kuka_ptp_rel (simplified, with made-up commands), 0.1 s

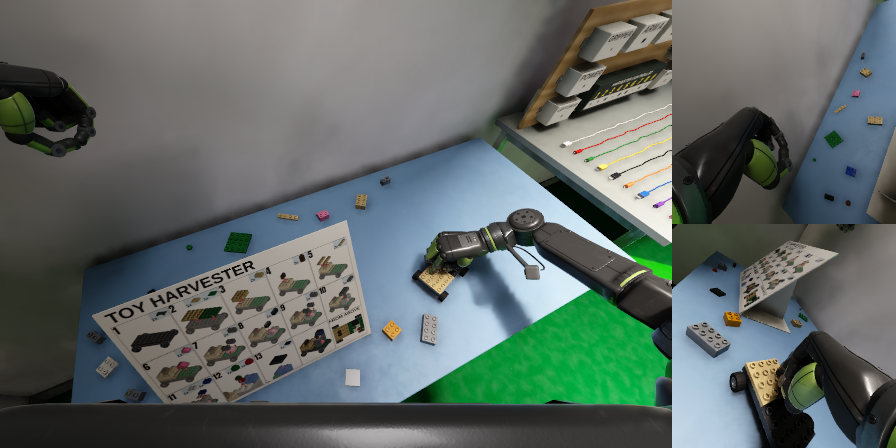R joints 37 55 -61 75 129 -68 -97, 396 -246 799, -9 34 -94, 2 94 34, 0, tips 21 44 81, 17 49 125, 6 43 74, -10 40 66, -23 38 59. L joints 105 85 -74 118 92 -83 24, 402 359 1173, -1 -1 -100, -99 17 1, 0, tips 17 -40 106, 19 -51 107, 6 -44 68, -10 -41 60, -22 -41 54. Torso joints 456. Base. Head 0 54. Camera 94 0 1416, 59 0 -81, 0 -100 0

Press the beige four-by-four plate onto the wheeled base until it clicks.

R: PTP_REL {A1 0.09, A2 0.05, A3 0.05, A4 0.03, A5 -0.01, A6 -0.10, A7 0.11}
R: SET_index({index_x -0.1, index_y 1.2, index_z 1.1})
